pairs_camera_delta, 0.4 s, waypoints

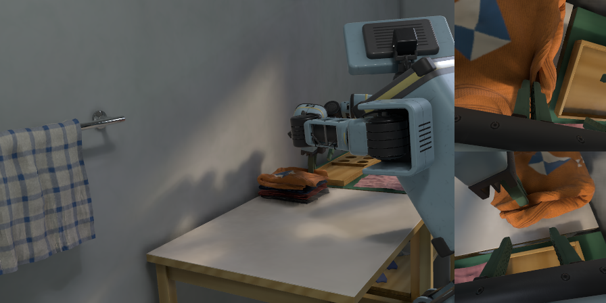R 366 20 2024, -31 87 -38, -82 -4 56, 60. L 319 67 1949, 1 92 39, 55 -33 77, 4. Base. Camera 1280, -7 -98 -18

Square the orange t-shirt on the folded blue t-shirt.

R: position x=-1 y=+0 z=-2 rotation rx=+0.3 ry=+0.1 rz=-0.4 | L: position x=-1 y=-10 z=-3 rotation rx=+1.3 ry=+0.7 rz=-1.7 grip=-1 | base forward=+0 left=+0 turn_left=+0.0
